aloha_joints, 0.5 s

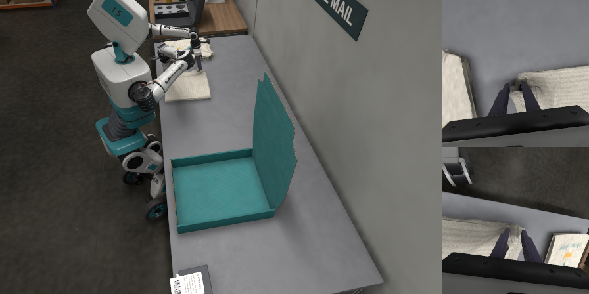R joints 102 -17 -107 78 -86 52 119, 394 253 36, 16 38 -91, 34 85 41, 32. L joints 93 25 -98 64 91 -80 15, 617 190 36, 12 1 -99, -40 -91 -6, 32. Torso joints 276. Base. Camera -299 -1330 1181, 39 54 -75, 81 -58 1
[1.628, 0.444, -1.710, 1.116, 1.584, -1.404, 0.259, 0.25, 1.773, -0.296, -1.864, 1.356, -1.510, 0.899, 2.069, 0.25, 0.276, 0.000, 0.000, 0.000]

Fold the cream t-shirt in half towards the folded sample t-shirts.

[1.690, 0.475, -1.697, 1.187, 1.555, -1.445, 0.302, 0.39, 1.826, -0.257, -1.814, 1.402, -1.508, 0.899, 2.089, 0.39, 0.276, 0.000, 0.000, 0.000]
